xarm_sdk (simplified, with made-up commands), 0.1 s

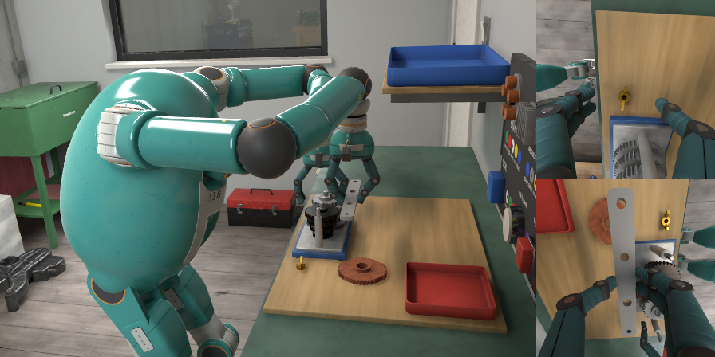R 466 -80 144, -1 0 -100, -100 1 1, 19, tips 0 -18 144, 12 18 146, -12 18 146. L 369 142 48, -2 0 -100, 100 0 -2, 83, tips 0 51 146, 12 -49 147, -12 -50 147. Base. Camera 557 -1138 573, -23 91 -34, 97 23 -6
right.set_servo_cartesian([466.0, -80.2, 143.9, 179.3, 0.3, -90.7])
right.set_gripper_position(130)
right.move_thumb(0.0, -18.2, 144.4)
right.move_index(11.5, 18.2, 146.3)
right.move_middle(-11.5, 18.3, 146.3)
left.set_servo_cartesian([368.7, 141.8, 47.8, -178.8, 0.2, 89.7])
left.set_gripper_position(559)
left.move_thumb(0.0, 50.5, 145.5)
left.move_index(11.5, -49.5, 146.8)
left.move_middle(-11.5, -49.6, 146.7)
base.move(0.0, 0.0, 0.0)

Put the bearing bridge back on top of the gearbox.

right.set_servo_cartesian([428.7, -45.0, 143.7, 179.0, 0.4, -90.6])
right.set_gripper_position(32)
right.move_thumb(0.0, 12.0, 127.9)
right.move_index(11.5, -6.9, 134.6)
right.move_middle(-11.5, -6.4, 135.5)
left.set_servo_cartesian([368.5, 142.0, 47.7, -178.8, 0.2, 89.7])
left.set_gripper_position(564)
left.move_thumb(0.0, 50.8, 145.5)
left.move_index(11.5, -49.9, 146.8)
left.move_middle(-11.5, -50.0, 146.7)
base.move(-0.1, -0.2, 0.0)
